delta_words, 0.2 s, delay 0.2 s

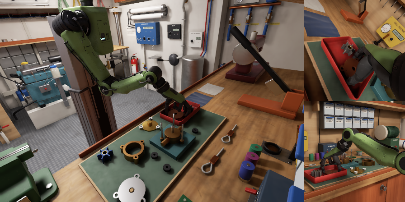R 95 416 621, -1 100 -4, 97 0 -22, 76, tips 15 0 124, 25 85 126, 5 98 125, -10 43 56. Camera 1347, -3 48 88, 100 6 0

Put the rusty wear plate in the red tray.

R near 1 tipaway 0 open 13t500494500i500510500m500507500r500499502
